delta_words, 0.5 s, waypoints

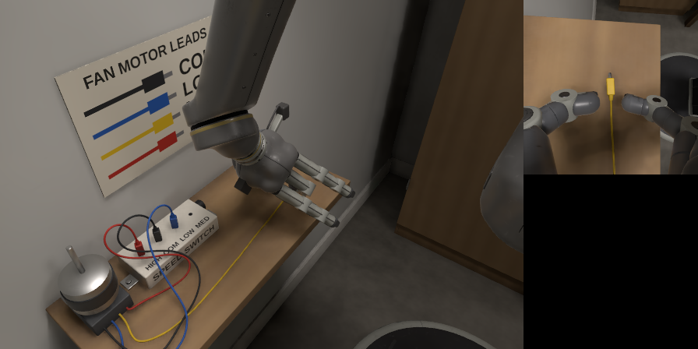R 34 500 559, 35 82 45, 79 0 -61, 23, tips 0 -24 157, 30 125 157, 0 22 160, -30 124 157. Camera 1399, -2 65 76, 100 3 0

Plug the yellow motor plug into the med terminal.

R right 13 down 48 away 16 ccw 5 tipleft 1 close 1t500500500i500500500m500500500r500500500
